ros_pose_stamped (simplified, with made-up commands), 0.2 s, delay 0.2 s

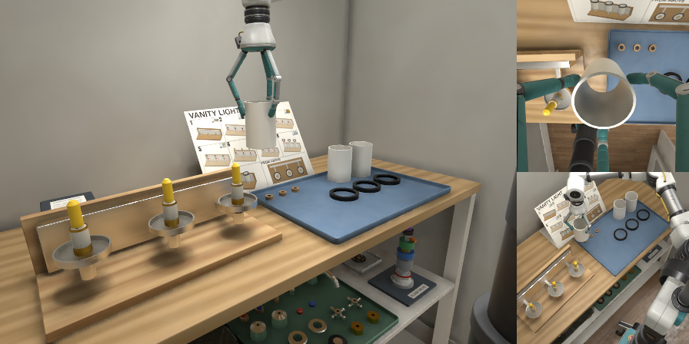R 587 -239 278, 0 0 -100, -65 -76 0, 73, tips 0 -42 199, 38 22 199, -37 21 199. Base. Camera 36 349 369, 66 -69 -30, -73 -68 -3
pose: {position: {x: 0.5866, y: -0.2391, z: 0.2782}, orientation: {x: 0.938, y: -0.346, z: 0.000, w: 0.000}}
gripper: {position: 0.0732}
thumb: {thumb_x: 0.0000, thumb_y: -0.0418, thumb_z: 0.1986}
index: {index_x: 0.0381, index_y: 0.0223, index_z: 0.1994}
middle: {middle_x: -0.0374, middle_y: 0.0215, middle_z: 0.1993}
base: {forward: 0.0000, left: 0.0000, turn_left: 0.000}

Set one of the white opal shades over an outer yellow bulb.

pose: {position: {x: 0.5823, y: -0.1165, z: 0.3062}, orientation: {x: 0.939, y: -0.343, z: 0.000, w: 0.000}}
gripper: {position: 0.0587}
thumb: {thumb_x: 0.0000, thumb_y: -0.0282, thumb_z: 0.1965}
index: {index_x: 0.0201, index_y: 0.0116, index_z: 0.1957}
middle: {middle_x: -0.0194, middle_y: 0.0109, middle_z: 0.1955}
base: {forward: 0.0000, left: 0.0001, turn_left: 0.000}
